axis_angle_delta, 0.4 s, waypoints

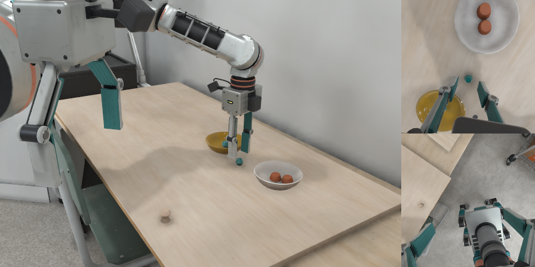R 411 78 315, 0 0 -100, 0 -100 0, 144. L 536 643 66, 0 0 -100, -50 -87 0, 46. Camera 638 -290 521, -20 89 -40, 97 22 1

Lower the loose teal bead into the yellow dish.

right position: 0.0 0.0 0.0; gripper: 14.4
left position: 0.1 0.0 -2.5; rotation: -0.48 -0.88 -0.06 0.2
